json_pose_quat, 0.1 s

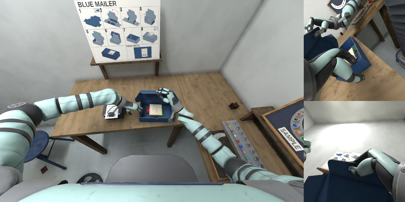R 467 -34 211, 57 80 -16, 29 -1 96, 0, tips 16 36 103, 18 46 106, 3 43 105. L 414 104 76, 1 -7 -100, -9 99 -7, 45, tips 13 -11 104, 17 -68 105, 3 -69 105. Base. Head 0 52. Camera 78 1 661, 59 0 -80, 0 -100 0
{"right": {"position": [0.467, -0.034, 0.211], "rotation": [0.122, 0.317, 0.694, 0.635], "gripper": 0.000, "thumb": [0.016, 0.036, 0.103], "index": [0.018, 0.046, 0.106], "middle": [0.003, 0.043, 0.105]}, "left": {"position": [0.414, 0.104, 0.076], "rotation": [0.006, -0.046, 0.998, -0.033], "gripper": 0.045, "thumb": [0.013, -0.011, 0.104], "index": [0.017, -0.068, 0.105], "middle": [0.003, -0.069, 0.105]}, "base": [0.000, 0.000, 0.000], "head": [0.001, 0.906]}

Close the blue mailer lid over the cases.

{"right": {"position": [0.469, -0.033, 0.198], "rotation": [0.186, 0.260, 0.683, 0.657], "thumb": [0.018, 0.066, 0.084], "index": [0.015, 0.017, 0.090], "middle": [0.004, 0.031, 0.098]}, "left": {"position": [0.414, 0.104, 0.072], "rotation": [0.003, -0.044, 0.999, -0.029], "gripper": 0.046, "middle": [0.003, -0.071, 0.106]}}
